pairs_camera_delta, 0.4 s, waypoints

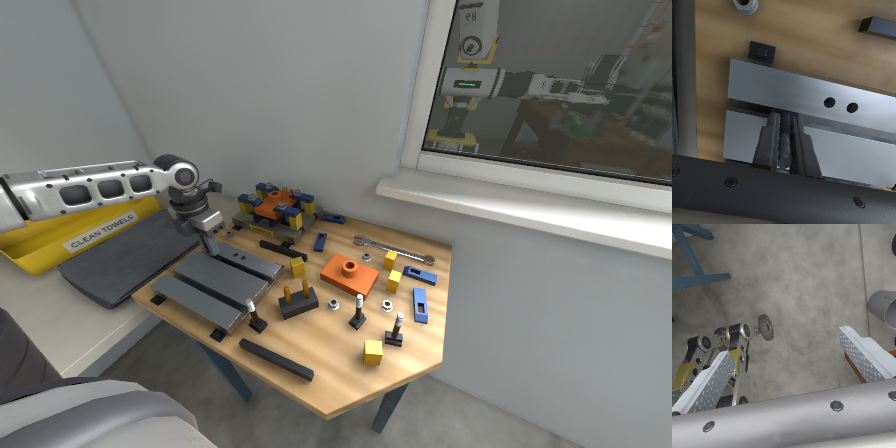R 477 235 107, 0 79 62, 87 31 -39, 110. L -316 63 569, -1 79 62, 91 27 -33, 11. Base. Camera 457, 0 -79 -61

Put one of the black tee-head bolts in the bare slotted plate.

R: position x=+0 y=+0 z=+0 | L: rotation rx=-0.1 ry=+0.0 rz=+0.0 grip=+13 | base forward=+0 left=+0 turn_left=+0.0
